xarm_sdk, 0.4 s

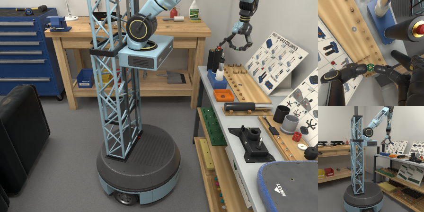R 558 383 953, -5 2 -100, -97 23 5, 15, tips 0 -21 157, 30 113 166, 0 17 160, -30 113 166. Base. Camera 493 -1124 1450, -24 80 -55, 96 29 1
arm.set_servo_cartesian([557.8, 382.7, 952.8, 177.0, 0.3, -103.3])
arm.set_gripper_position(83)
arm.move_thumb(0.0, -21.1, 157.4)
arm.move_index(30.3, 112.9, 166.4)
arm.move_middle(0.0, 17.0, 160.1)
arm.move_ring(-30.3, 113.1, 166.2)
base.move(0.0, 0.0, 0.0)

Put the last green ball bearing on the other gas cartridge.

arm.set_servo_cartesian([526.1, 296.8, 991.5, 176.5, -0.2, -106.3])
arm.set_gripper_position(68)
arm.move_thumb(0.0, -20.2, 157.0)
arm.move_index(30.3, 112.8, 166.4)
arm.move_middle(0.0, 15.2, 159.4)
arm.move_ring(-30.3, 113.0, 166.2)
base.move(0.0, -0.1, 0.0)
